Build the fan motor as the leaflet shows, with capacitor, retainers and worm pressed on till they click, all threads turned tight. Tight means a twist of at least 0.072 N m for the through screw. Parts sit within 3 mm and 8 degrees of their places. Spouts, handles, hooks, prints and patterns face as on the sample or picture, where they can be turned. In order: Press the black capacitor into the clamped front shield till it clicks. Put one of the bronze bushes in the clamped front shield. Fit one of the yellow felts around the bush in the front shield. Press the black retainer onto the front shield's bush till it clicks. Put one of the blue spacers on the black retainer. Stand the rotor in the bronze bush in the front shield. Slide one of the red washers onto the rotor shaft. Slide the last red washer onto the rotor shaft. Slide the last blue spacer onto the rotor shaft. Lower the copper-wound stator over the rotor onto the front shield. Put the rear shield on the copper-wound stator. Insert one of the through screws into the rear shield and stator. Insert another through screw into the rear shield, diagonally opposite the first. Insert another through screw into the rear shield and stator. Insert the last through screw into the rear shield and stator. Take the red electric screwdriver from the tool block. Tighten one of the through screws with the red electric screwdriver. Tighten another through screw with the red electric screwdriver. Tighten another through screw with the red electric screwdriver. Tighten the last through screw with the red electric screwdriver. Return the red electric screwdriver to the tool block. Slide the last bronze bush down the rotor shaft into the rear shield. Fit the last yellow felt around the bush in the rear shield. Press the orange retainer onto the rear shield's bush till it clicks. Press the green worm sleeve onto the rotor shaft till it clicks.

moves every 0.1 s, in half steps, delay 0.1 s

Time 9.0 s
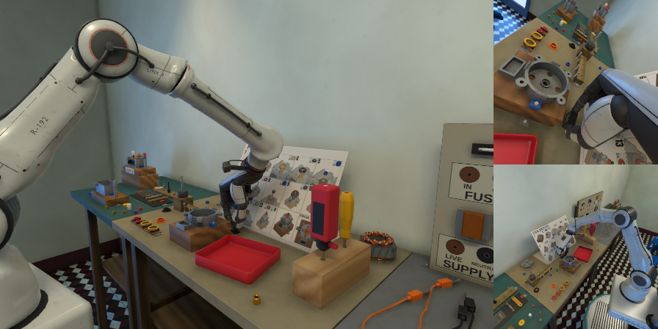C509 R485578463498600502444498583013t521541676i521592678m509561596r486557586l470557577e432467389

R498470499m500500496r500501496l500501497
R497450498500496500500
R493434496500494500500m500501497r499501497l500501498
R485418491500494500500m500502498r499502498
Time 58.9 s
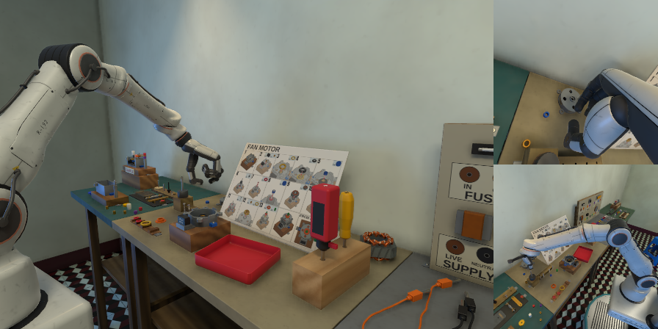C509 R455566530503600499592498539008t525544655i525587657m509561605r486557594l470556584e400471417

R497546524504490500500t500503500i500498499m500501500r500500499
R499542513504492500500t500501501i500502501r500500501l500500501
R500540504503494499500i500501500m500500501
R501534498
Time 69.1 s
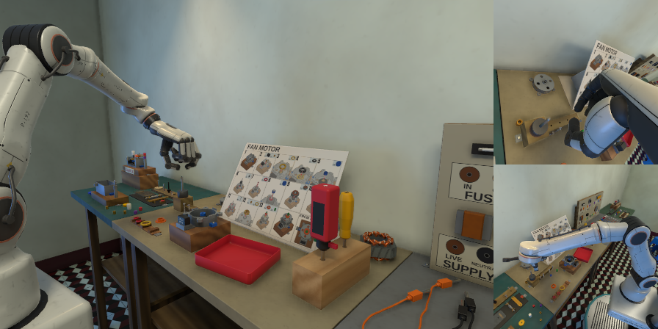C509 R436546513508600498600492497005t525548655i525586656m509561605r486557594l470556584e389463409

R491532518
R499522502503500499500
R501504498
hold
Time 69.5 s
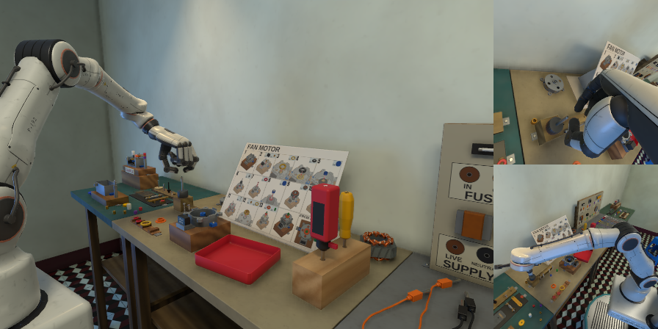C509 R433551519509600498600491497005t525548655i525586656m509561605r486557594l470556584e388467415

hold
hold
hold
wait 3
R505508503i501500500
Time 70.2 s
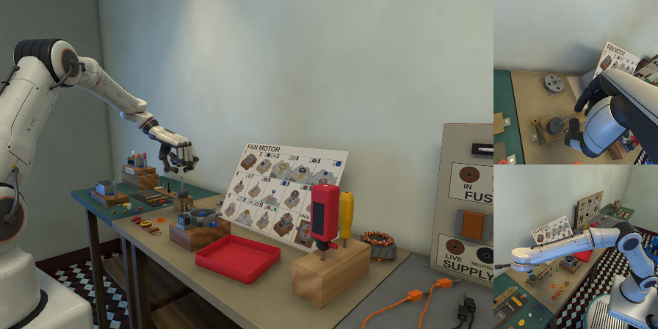C509 R433551519509600499600491497005t525548655i525586656m509561605r486557594l470556584e388467415

R506520509
R505530508
R501532503i499500500
R501528498
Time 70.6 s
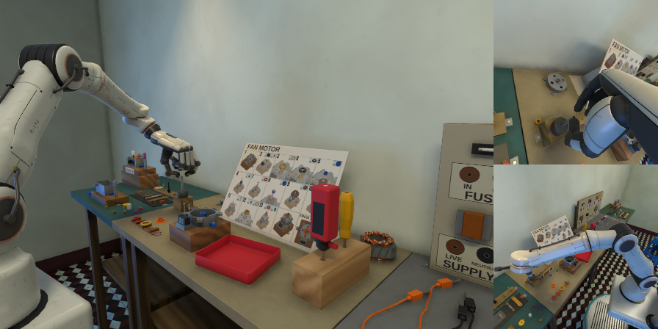C509 R434556521509600499600491497005t525547655i526586656m509561605r486557594l470556584e388469417

R500522496
R500510496
hold
R501496498
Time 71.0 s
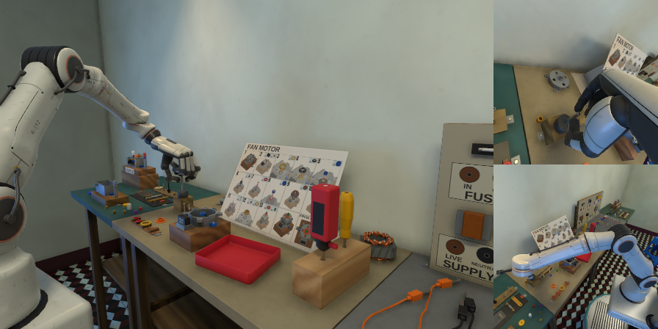C509 R434560520509600499600491497005t525547655i525586656m509561605r486557594l470556584e389470418

R501498498
Rt500503500i500498500
Rt500505500i501495500
hold
Rt500504500i501495500
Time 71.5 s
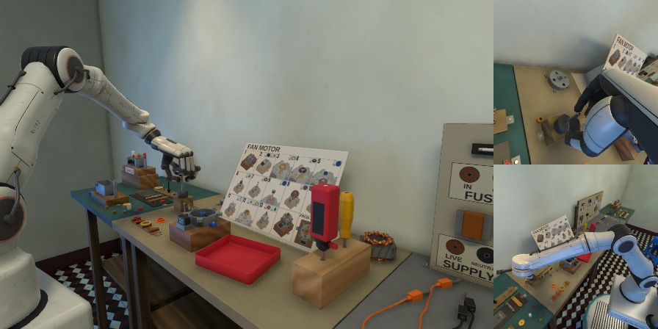C509 R434560521509600499600491497002t525550655i525585657m509561605r486557594l470556584e389470418

Ri500495500
Rt500503500i500495500
Rt500499500i499500500
Rt500502498i500497498m500500499r500500499l500500499
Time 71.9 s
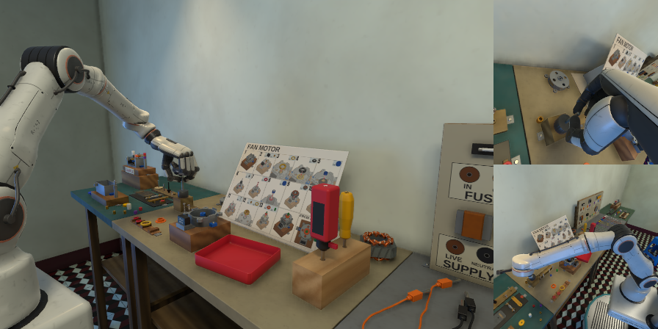C509 R434560521509600499600491497000t525553655i526579657m509561605r486557594l470556584e389470418

Rt501505496i501494496m500500496r500500496l500500496
Rt501508496i502492496m500500495l501500496
Rm500500495r500500496l501501496
Rt500508497i501493497m500500495r500500496l501501496
